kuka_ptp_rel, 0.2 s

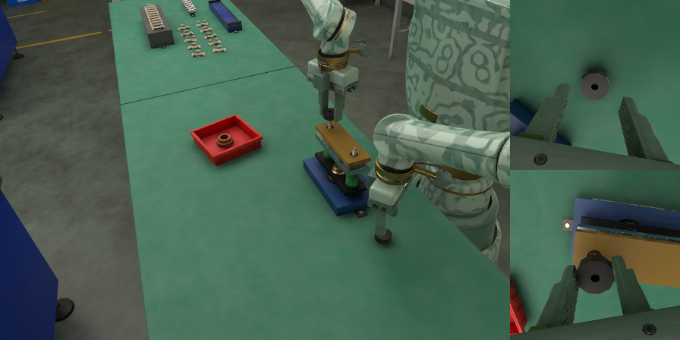R joints 113 23 -117 119 -108 77 -129, 370 -74 179, 0 0 -100, -33 94 0, 35. L joints 83 45 -107 118 -135 85 -3, 373 184 63, -1 0 -100, 82 57 -1, 52. Torso joints 354. Base. Camera 774 669 687, -21 -75 -62, -94 33 -8

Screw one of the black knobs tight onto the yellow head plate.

R: PTP_REL {A1 -0.57, A2 0.01, A3 -0.45, A4 -0.06, A5 -0.63, A6 -0.46, A7 0.32}
R: GRIP(24.9)
